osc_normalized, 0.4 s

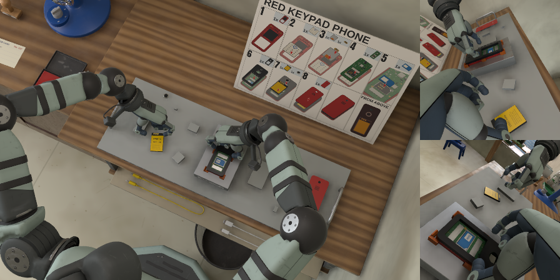R 496 -59 875, -25 0 -97, 1 100 0, 29, tips 14 11 91, 13 69 92, 5 38 54, -9 36 49. L 459 125 887, -36 -14 -92, -37 93 1, 27, tips 13 -12 91, 13 -67 92, 6 -37 62, -8 -34 55. Base. Camera 118 -203 2201, 28 14 -95, 42 -91 -1

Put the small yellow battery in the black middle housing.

[-0.006, 0.003, 0.009, 0.000, 0.000, 0.000, 0.11, -0.004, -0.028, 0.019, -0.005, 0.022, 0.019, 0.000, 0.001, 0.044, 0.000, -0.012, 0.033, 0.000, 0.000, 0.000, 0.000, 0.000, 0.000, 0.32, 0.000, 0.000, 0.000, 0.000, 0.000, 0.000, 0.000, 0.000, 0.000, 0.000, 0.000, 0.000, 0.000, 0.000, 0.000]
